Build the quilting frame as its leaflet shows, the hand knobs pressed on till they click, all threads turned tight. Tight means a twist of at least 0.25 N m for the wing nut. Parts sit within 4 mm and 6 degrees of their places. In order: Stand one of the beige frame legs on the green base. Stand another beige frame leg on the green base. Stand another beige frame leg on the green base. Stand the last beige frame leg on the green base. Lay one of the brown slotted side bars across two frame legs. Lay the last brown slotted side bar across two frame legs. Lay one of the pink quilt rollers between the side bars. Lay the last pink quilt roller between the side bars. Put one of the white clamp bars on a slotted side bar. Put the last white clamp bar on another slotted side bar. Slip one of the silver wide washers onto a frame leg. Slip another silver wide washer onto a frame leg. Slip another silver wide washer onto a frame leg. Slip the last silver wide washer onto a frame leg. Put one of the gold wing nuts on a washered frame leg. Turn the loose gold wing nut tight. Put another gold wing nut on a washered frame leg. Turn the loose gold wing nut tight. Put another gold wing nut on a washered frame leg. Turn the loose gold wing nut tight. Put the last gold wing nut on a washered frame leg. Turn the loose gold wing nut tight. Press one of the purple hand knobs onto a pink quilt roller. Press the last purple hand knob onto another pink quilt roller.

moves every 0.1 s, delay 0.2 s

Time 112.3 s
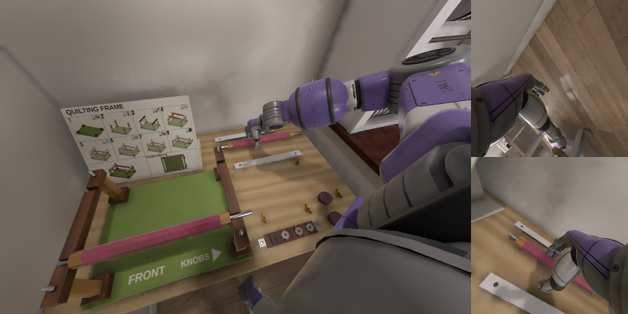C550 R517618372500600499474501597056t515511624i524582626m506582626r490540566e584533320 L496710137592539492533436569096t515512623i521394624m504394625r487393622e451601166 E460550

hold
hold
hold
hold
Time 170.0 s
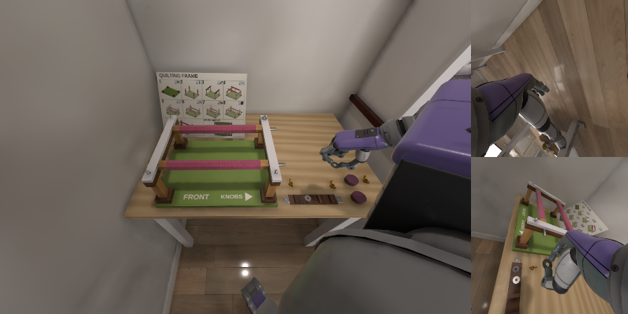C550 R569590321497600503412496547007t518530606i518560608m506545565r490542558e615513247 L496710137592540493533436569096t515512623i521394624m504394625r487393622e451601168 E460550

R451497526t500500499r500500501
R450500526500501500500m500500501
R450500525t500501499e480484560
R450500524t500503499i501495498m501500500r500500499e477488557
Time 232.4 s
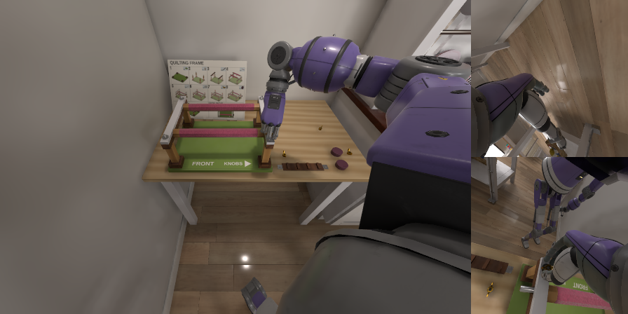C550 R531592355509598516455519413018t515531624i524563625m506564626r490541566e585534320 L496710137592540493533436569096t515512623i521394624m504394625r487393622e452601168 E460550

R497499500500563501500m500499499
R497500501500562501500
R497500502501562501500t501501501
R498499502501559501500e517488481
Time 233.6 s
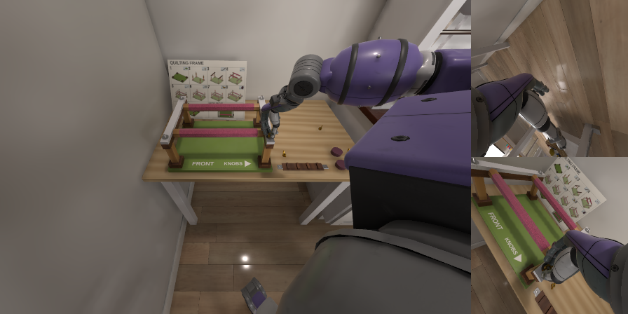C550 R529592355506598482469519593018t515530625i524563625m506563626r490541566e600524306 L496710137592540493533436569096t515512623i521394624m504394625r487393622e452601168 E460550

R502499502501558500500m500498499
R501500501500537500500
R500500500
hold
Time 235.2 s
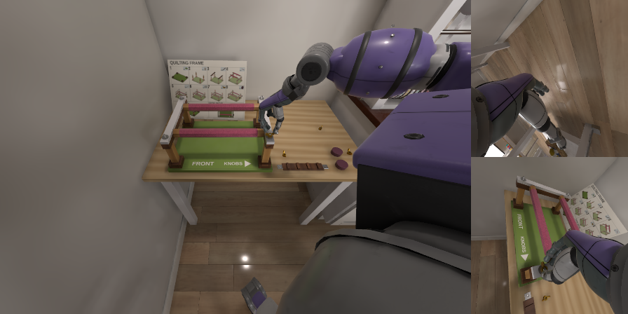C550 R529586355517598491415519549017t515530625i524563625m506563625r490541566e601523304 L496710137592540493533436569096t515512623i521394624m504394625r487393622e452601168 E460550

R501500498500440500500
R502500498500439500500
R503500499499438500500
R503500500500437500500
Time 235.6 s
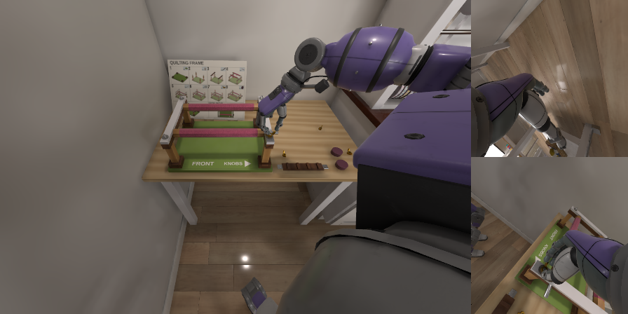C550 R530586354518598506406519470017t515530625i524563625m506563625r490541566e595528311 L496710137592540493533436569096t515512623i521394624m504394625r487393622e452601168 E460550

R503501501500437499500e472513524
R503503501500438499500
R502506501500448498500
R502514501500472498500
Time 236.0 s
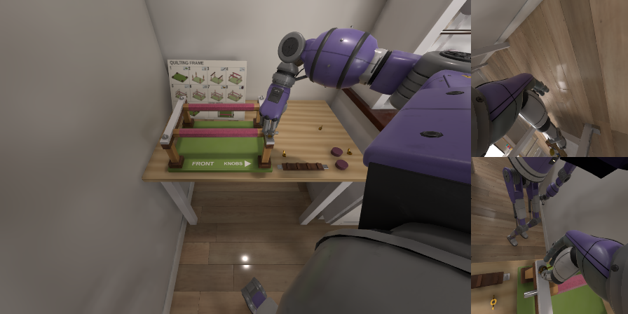C550 R531587355505598517464518408017t515530625i524563625m506563625r490541566e585533320 L496710137592540493533436569096t515512623i521394624m504394625r487393622e451601168 E460550

R501515501500502499500
R500510499500534499500
R498503499501554499500
R497500499501562500500
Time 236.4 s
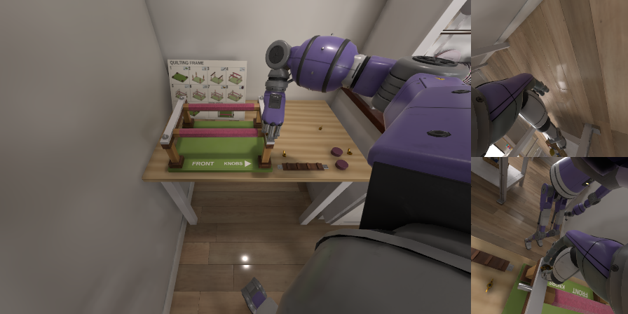C550 R531592355506598517469518407017t515530625i524563625m506563625r490541566e584535321 L496710137592540493533436569096t515512623i521394624m504394625r487393622e452601168 E460550

R497499500500563501500
R497499501500563501500
R497499501500563501500m500499500
R498499502501559501500t502501499
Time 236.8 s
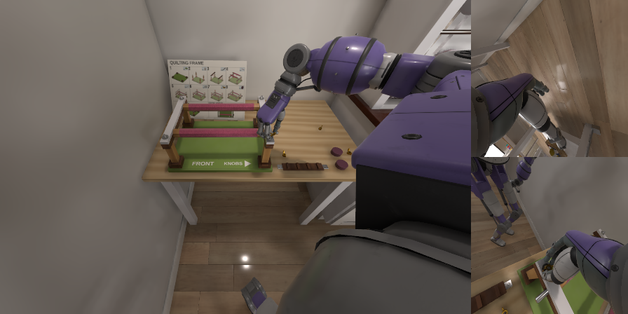C550 R530592354517598508413519455018t514530625i524563625m507564625r490541566e591531315 L496710137592540493533436569096t515512623i521394624m504394625r487393622e451601168 E460550

R498500502501557501500e515489483
R498499502501555501500m499498500
R498499503501553501500
R500500502500552501500
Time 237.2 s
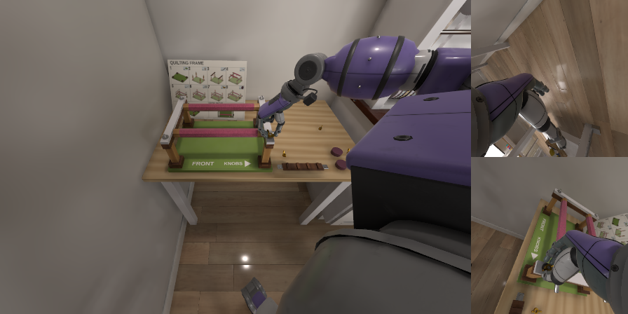C550 R529592355517598492412519543019t515530624i524563625m507564626r490541566e600525305 L496710137592540493533436569096t515512623i521394624m504394625r487393622e452601168 E460550

R500500503500551501500t501502500
R500500503500555500500
R501500503500557500500m500498499
R501500503501562500500
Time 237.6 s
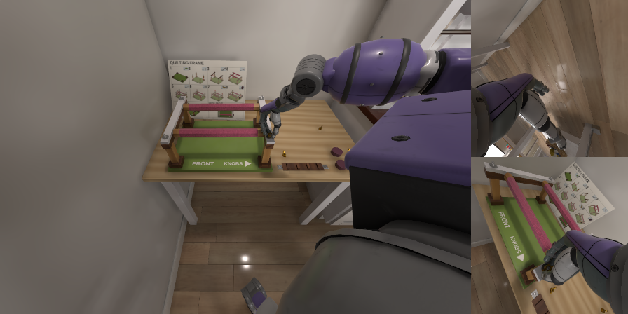C550 R529592355507598483463519591018t515530624i524563625m506564626r490541566e600524306 L496710137592540493533436569096t515512623i521394624m504394625r487393622e452601168 E460550

R502500503501563500500t501502500
R502500502500553500500
R501500501500528499500
hold
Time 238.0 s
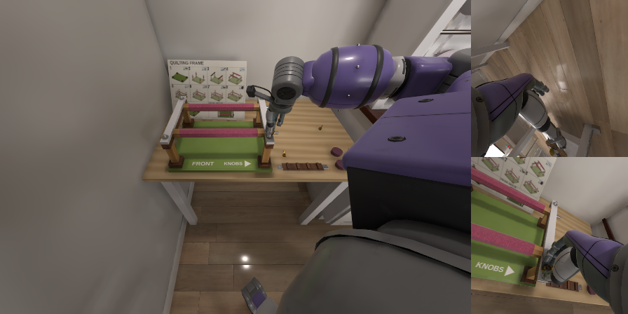C550 R529592356493598484536518591018t515530624i524563625m506563625r490541566e595529312 L496710137592540493533436569096t515512623i521394624m504394625r487393622e452601168 E460550

R500500499
Rt501503500
R500498500499489500500
R499494499499466500500
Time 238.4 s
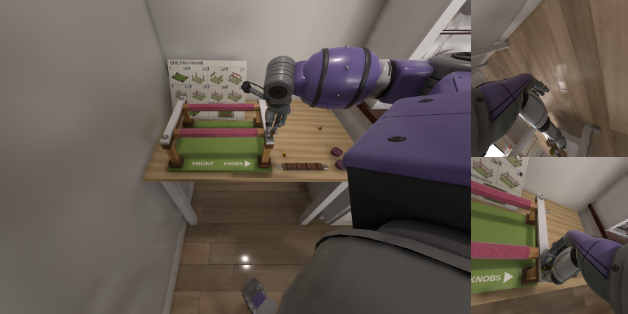C550 R529592356491598485550518585018t515530625i524563625m506563625r490541566e591532315 L496710137592540493533436569096t515512623i521394624m504394625r487393622e452601168 E460550

R498490498500447500500
R498488497500438500500m500501500e522481476
R498489497500439501500t500499500e518487478
R499494498500442501500t499498500
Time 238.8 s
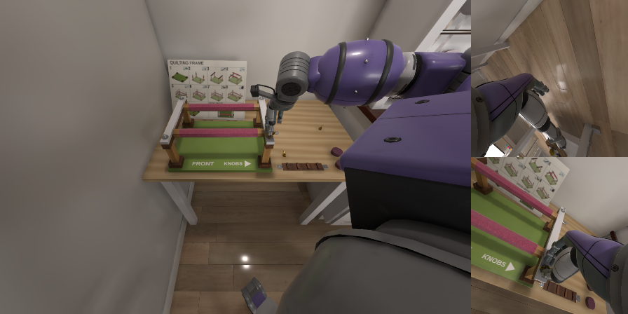C550 R529589356501598482500518598015t516532625i524563625m506562625r490541566e596527310 L496710137592540493533436569096t515512623i521394624m504394625r487393622e452601168 E460550

R500498498500445501500
R500500498500446501500
R501500498500445501500
R501500498499444500500
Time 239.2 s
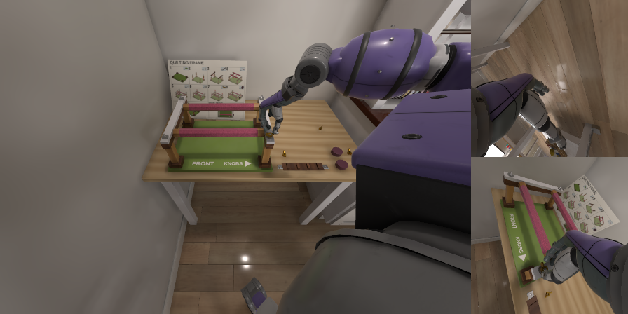C550 R529587355515598489422519560017t515531625i524563625m506563625r490541566e601523304 L496710137592540493533436569096t515512623i521394624m504394625r487393622e451601168 E460550

R502500498499442500500
R502500498500440500500
R502500498500438500500
R502500499500438500500
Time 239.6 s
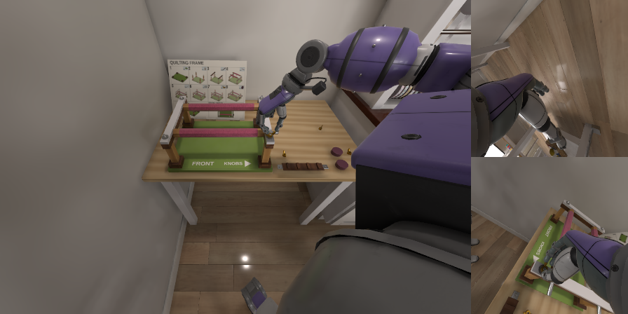C550 R530586354518598501402518495017t515530625i524563625m506563625r490541566e599525307 L496710137592540493533436569096t515512623i521394624m504394625r487393622e451601168 E460550

R503500500500437499500
R503501501500438499500e473512522
R503503501500439499500
R502508501500456499500
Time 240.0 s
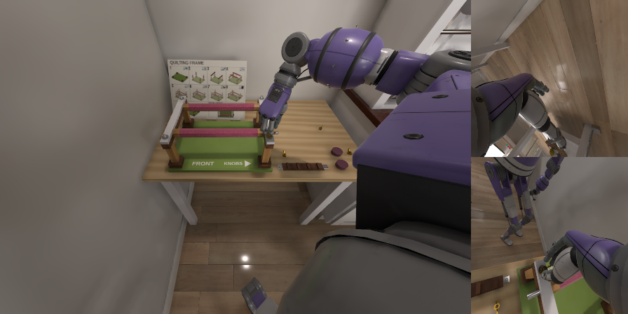C550 R531586354510598515442518421017t515530625i524563625m506563625r490541566e590532316 L496710137592540493533436569096t515512623i521394624m504394625r487393622e451601167 E460550

R501515500500481498500
R500514500500512498500
R499508499500541499500
R498502499500558500500
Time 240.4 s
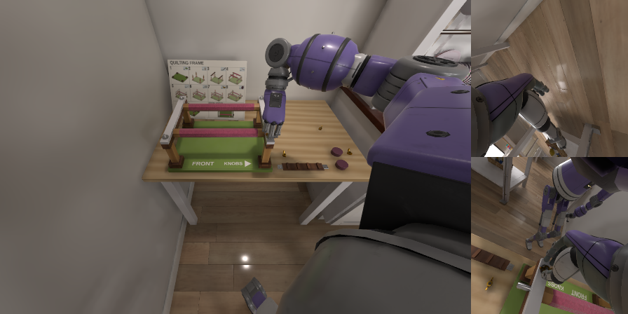C550 R531591355502598518485518403017t515530625i524563625m506563625r490541566e582535322 L496710137592540493533436569096t515512623i521394624m504394625r487393622e452601168 E460550

R498499499500562500500
R497499500500563500500
R497499501501564500500m500499500
R497500502501561501500t502501499
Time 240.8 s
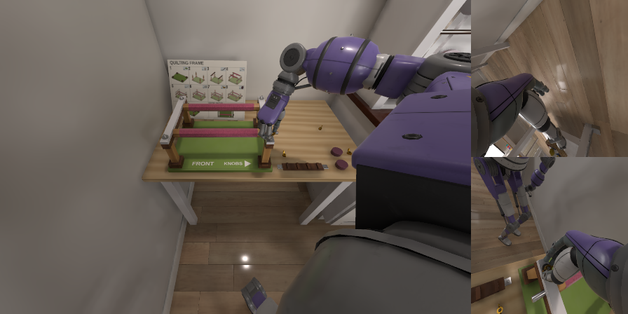C550 R530592354517598509415519451019t514530625i524563625m506564625r490541566e592531314 L496710137592540493533436569096t515512623i521394624m504394625r487393622e451601168 E460550

R498500502501558501500
R498499502500556501500m500498500e515489483
R499499502501555501500t502501500
R499499503501552501500
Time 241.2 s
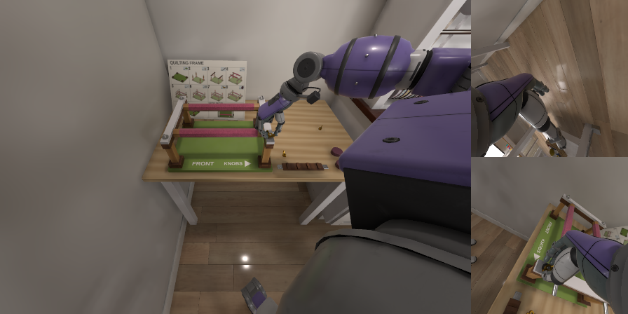C550 R530592354519598496404520522018t515530624i524563625m506564625r490541566e598526308 L496710137592540493533436569096t515512623i521394624m504394625r487393622e452601168 E460550

R500500502500551501500t501502500
R500500503500551501500t501502500
R500500503500555500500m499497499
R500500503501559500500
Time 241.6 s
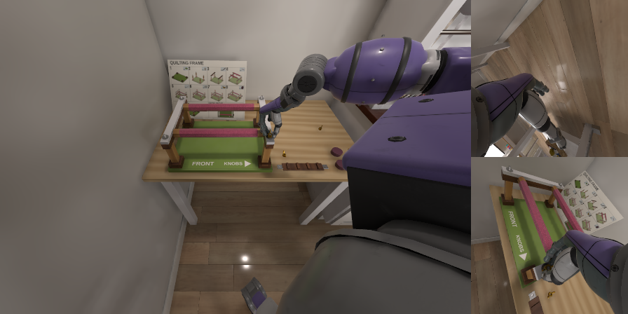C550 R529592355511598485444519581018t515530624i524563625m507564626r490541566e601523305 L496710137592540493533436569096t515512623i521394624m504394625r487393622e452601168 E460550

R501500503501563500500
R502500502500563500500
R502500501500546500500m500498499
R501500500500522499500
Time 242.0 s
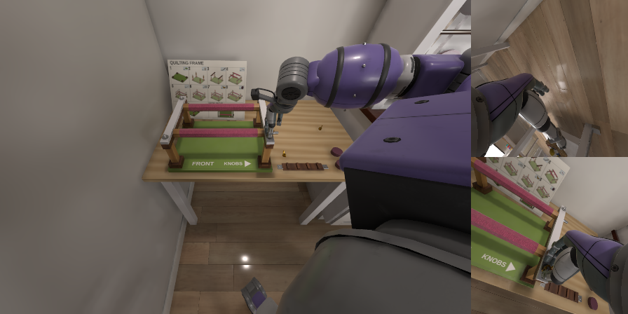C550 R529592356495598482522518596018t515530624i524563625m506563626r490541566e596527310 L496710137592540493533436569096t515512623i521394624m504394625r487393622e452601168 E460550

hold
Rt501503500m500498499
R500500500500499500500
R499497500500482500500
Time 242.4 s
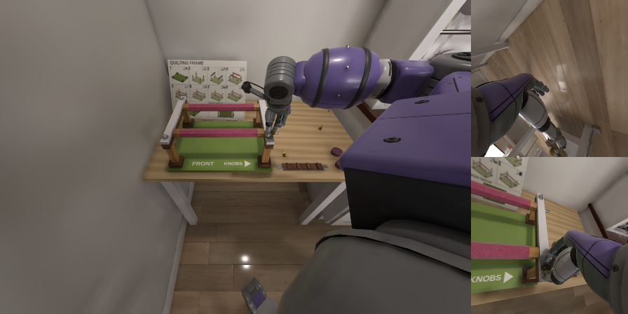C550 R529592356491598485550518585018t515530625i524563625m506563625r490541566e591532315 L496710137592540493533436569096t515512623i521394624m504394625r487393622e452601168 E460550

R498492499499458500500t500503499
R498489498499442500500m500500499
R498488497500438500500t500500499m500502500e521484477
R499491497500439500500t500498500m500502501e516488480
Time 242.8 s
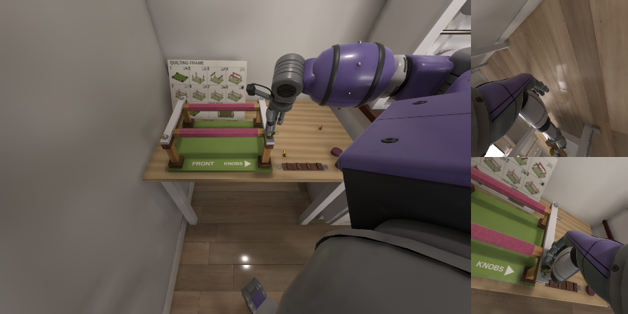C550 R529589356500598481505519598014t516533624i524563625m506561624r490541566e597527310 L496710137592540493533436569096t515512623i521394624m504394625r487393622e452601168 E460550

R499495497500442501500e510491486
R500499497500446501500e505495493
R500500498500446501500
R501499499500445501500
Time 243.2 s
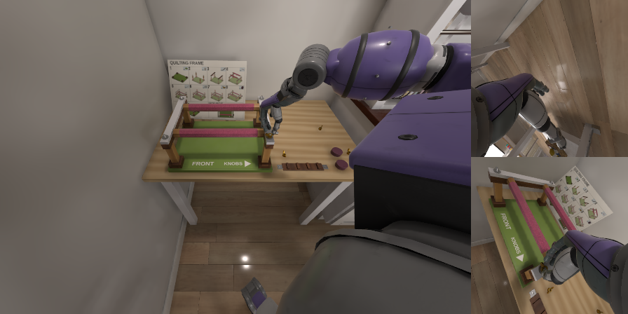C550 R529587354514598487432519570017t515531624i524563625m506563625r490541566e601523304 L496710137592540493533436569096t515512623i521394624m504394625r487393622e452601168 E460550

R501500498499444500500
R501500498500442500500
R502500498500439500500
R503500499500439500500
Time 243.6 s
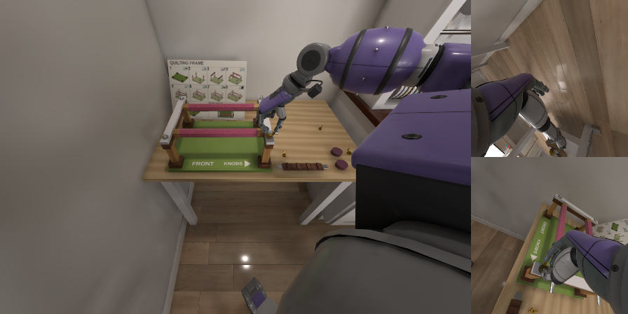C550 R530587354519598498402519510017t515531624i524563625m506563625r490541566e599525306 L496710137592540493533436569096t515512623i521394624m504394625r487393622e452601168 E460550

R503500500499438500500
R503501500499437499500
R503502501500438499500
R503504501500443499500e475509518
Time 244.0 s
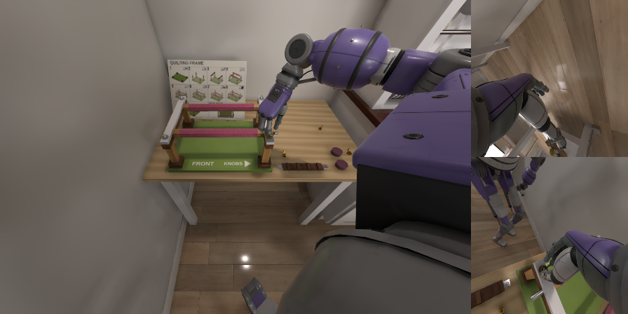C550 R531587354512598513430518431017t515531624i524563625m506563625r490541566e591531315 L496710137592540493533436569096t515512623i521394624m504394625r487393622e452601168 E460550

R502510501500462499500
R501515501501488498500
R500513500500521498500
R498505499500547499500
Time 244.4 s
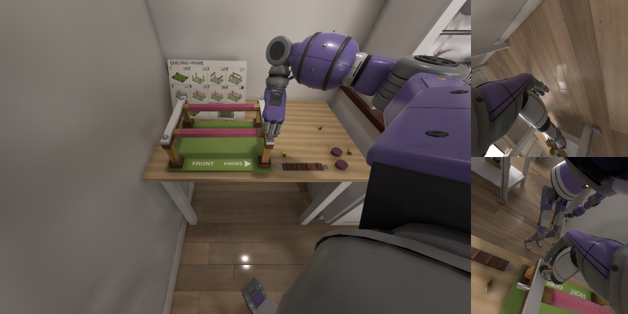C550 R531591355502598518486518403017t515531624i524563625m506563625r490541566e582536322 L496710137592540492533436569096t515512623i521394624m504394625r487393622e452601168 E460550

R498500499501561500500
R498499499501563500500
R497499501500564501500
R497500501500562501500
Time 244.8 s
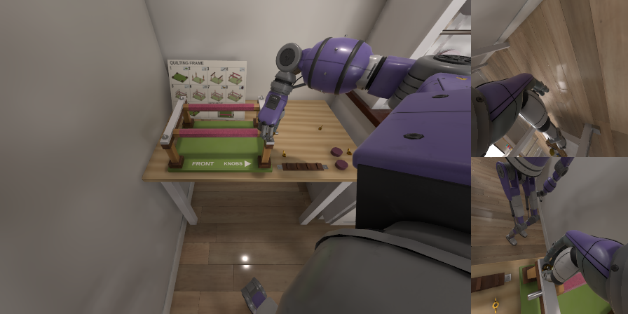C550 R531592354514598513431519430018t515530624i524563625m506564626r490541566e588534318 L496710137592540493533436569096t515512623i521394624m504394625r487393622e452601168 E460550

R498500502501560501500
R498499502501559501500e518486480
R498499502501557501500m500498499
R498499503501555501500
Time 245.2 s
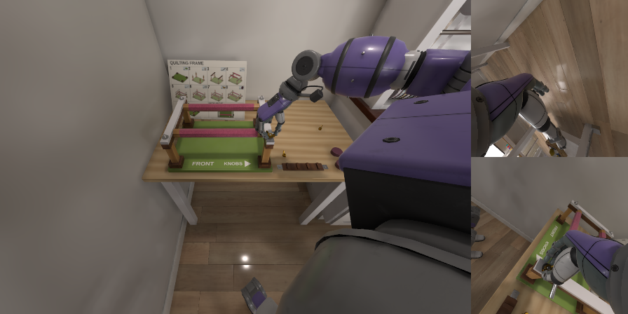C550 R530592354519598499402519507018t515530624i524563625m506564626r490541566e597527309 L496710137592540493533436569096t515512623i521394624m504394625r487393622e452601168 E460550

R499500503500551501500
R500500503500551501500
R500500502500553500500t501501500
R500499503501557500500m500498500
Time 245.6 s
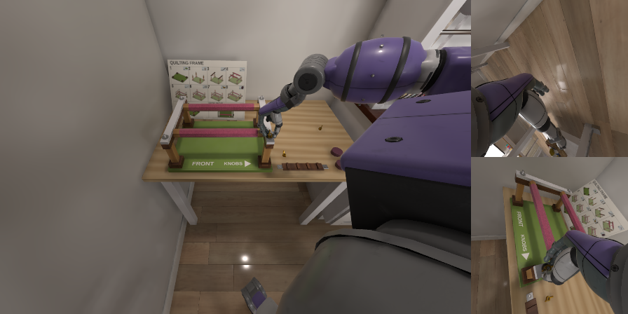C550 R529592355513598486434519572018t515530624i524563625m506564625r490541566e601523305 L496710137592540493533436569096t515512623i521394624m504394625r487393622e452601168 E460550

R501500503501560500500
R502500503501563500500
R502500502500558500500t501502500m500498499
R501500501500539500500m500498499
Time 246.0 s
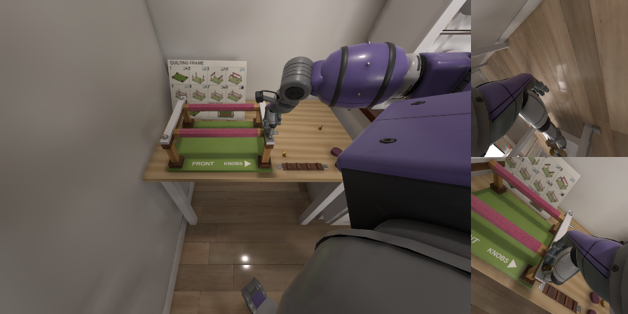C550 R529592356499598482507518598019t515529624i524563625m507563626r490541566e597526309 L496710137592540493533436569096t515512623i521394624m504394625r487393622e452601168 E460550

R500500500500516499500t502503500
hold
Rt502503500
R500500500m499498499
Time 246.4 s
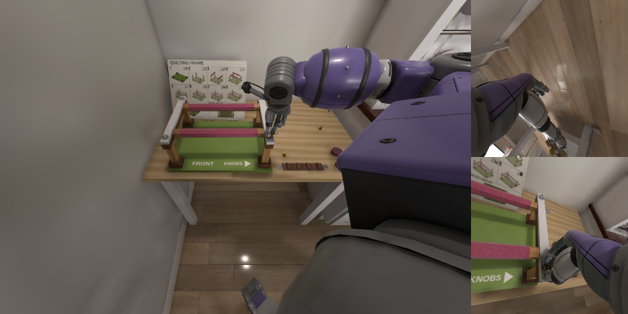C550 R529592356491598485550518585018t515530625i524563625m507563625r490541566e592532315 L496710137592540493533436569096t515512623i521394624m504394625r487393622e452601168 E460550

R500498500500491500500t502503499
R499494499499468500500
R498490498499448500500m500499500
R498488497500439500500m500501500e522479476
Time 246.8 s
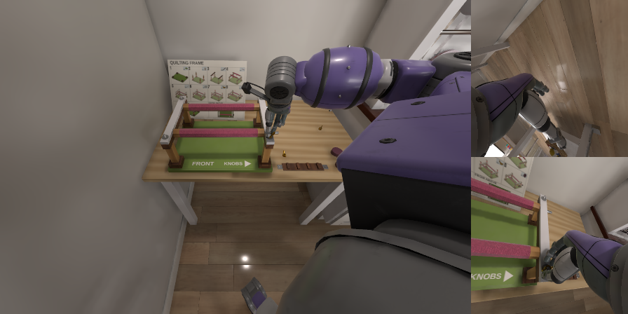C550 R529591356494598483533518593016t516531624i524563625m506562625r490541566e594530313 L496710137592540493533436569096t515512623i521394624m504394625r487393622e452601168 E460550

R499490497500438501500t499499500m500502501e519485477
R499494498500441501500
R500497498500444501500t499498500
R500500497500445501500t499499500
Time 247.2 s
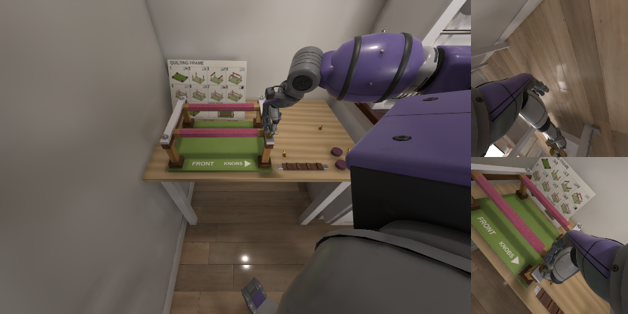C550 R529587355510598484453519586016t516532624i524563625m506563625r490541566e601523305 L496710137592540493533436569096t515512623i521394624m504394625r487393622e451601168 E460550

R501500498500446501500
R501500498499445500500
R501500498499443500500
R501500498500440500500
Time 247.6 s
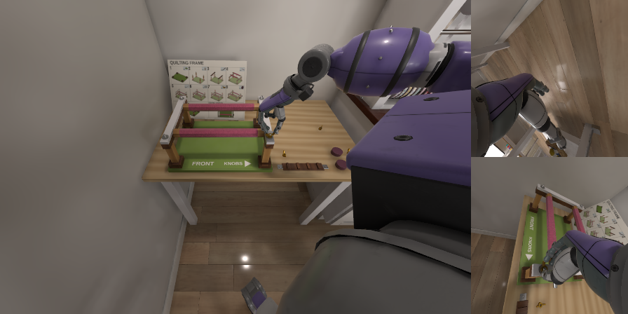C550 R530587354518598495406519528017t515531624i524563625m506563625r490541566e600524306 L496710137592540493533436569096t515512623i521394624m504394625r487393622e451601168 E460550

R502500499500439500500
R503500499500438500500
R503500500499438500500
R503501500500437499500e472514523
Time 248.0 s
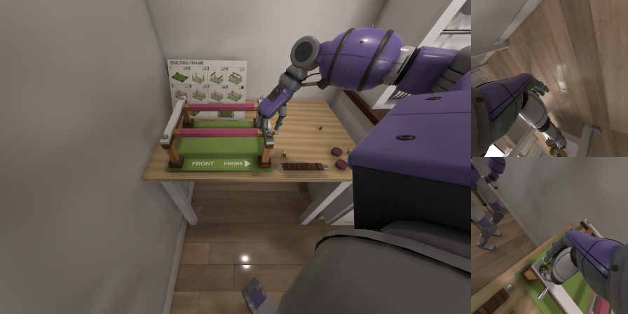C550 R530587354516598509412518456017t515531624i524563625m506563625r490541566e595528312 L496710137592540493533436569096t515512623i521394624m504394625r487393622e451601168 E460550

R503503501500438498500
R502507501500454498500
R501515501500478499500
R500514500500509499500
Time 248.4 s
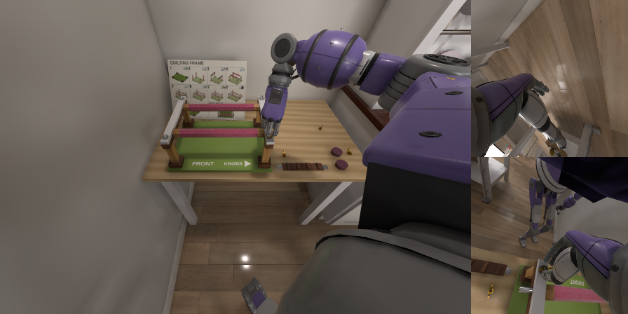C550 R531588355503598518477518404017t515531624i524563625m506563625r490541566e584534320 L496710137592540492533436569096t515512623i521394624m504394625r487393622e452601168 E460550

R499508499500538499500
R498502499500556499500
R498500499500562500500
R497499500501563501500
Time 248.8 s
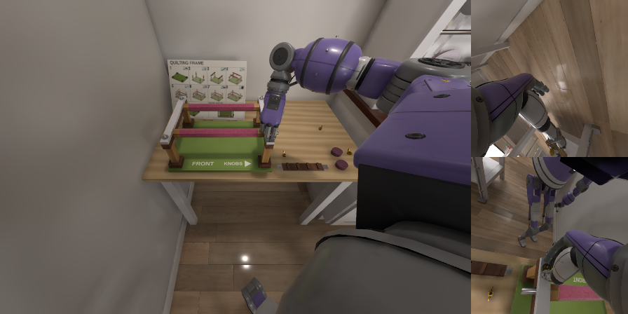C550 R531592355511598515446519418018t515531624i524563625m506564626r490541566e587535319 L496710137592540493533436569096t515512623i521394624m504394625r487393622e452601168 E460550

R497499501501563501500
R497500502500562501500m500499499
R498500502500560501500t501500500e519485480
R498500502501557501500m501498499
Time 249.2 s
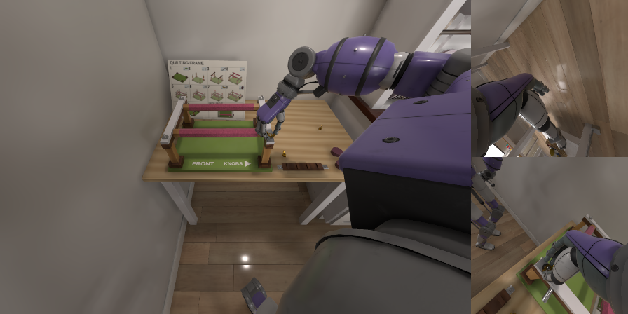C550 R530592354519598502402519489018t514530624i524563625m506564626r490541566e596527310 L496710137592540493533436569096t515512623i521394624m504394625r487393622e452601168 E460550

R499499502501555501500t502501500
R499499502500553501500m500498500
R499499503500552500500
R499500503500552500500
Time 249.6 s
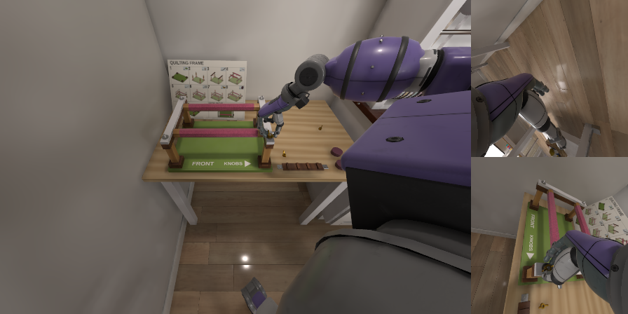C550 R529592355516598490418519554018t515530624i524563625m507564625r490541566e600524305 L496710137592540493533436569096t515512623i521394624m504394625r487393622e452601168 E460550

R500500503501554500500m499497499
R501500503501559500500
R502500503501562500500
R502500502500563500500
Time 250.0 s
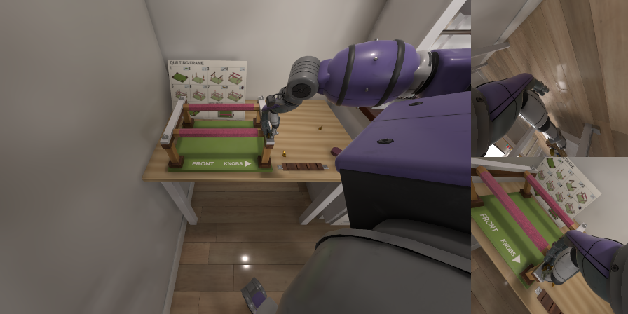C550 R529592356503598482488518597018t515530624i524563625m506563626r490541566e598525308 L496710137592540493533436569096t515512623i521394624m504394625r487393622e452601168 E460550

R502499501500548500500t501502500
R501499501500523499500
hold
Rt502503500
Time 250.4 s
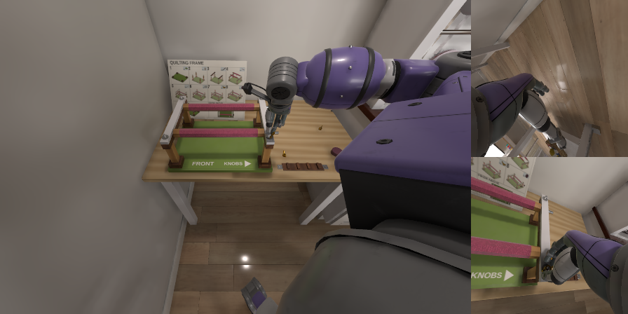C550 R529592356491598484548518586018t515529625i524563625m506563625r490541566e593531314 L496710137592540492533436569096t515512623i521394624m504394625r487393622e452601168 E460550

hold
R499498499500485500500
R498493499500461500500t501503499
R498489498500443500500t501503499
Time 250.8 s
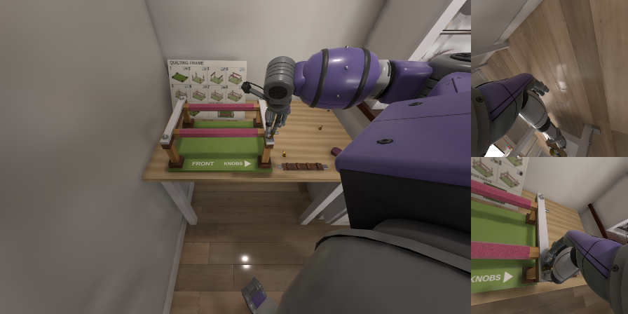C550 R529592356491598484548518586018t515530625i524563625m506563625r490541566e591532315 L496710137592540493533436569096t515512623i521394624m504394625r487393622e452601168 E460550

R499488497499438500500t500500499m500501500e522481476
R499491497500440501500t499498500
R499495498500444501500
R500499497500445500500m500501500
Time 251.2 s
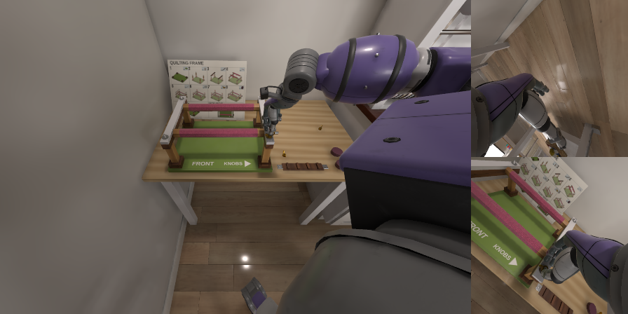C550 R529587355507598483465519592016t516532624i524563625m506562625r490541566e600524305 L496710137592540493533436569096t515512623i521394624m504394625r487393622e452601168 E460550

R500500498500446501500
R501500498499447501500
R501500498499444500500
R501500498500442500500
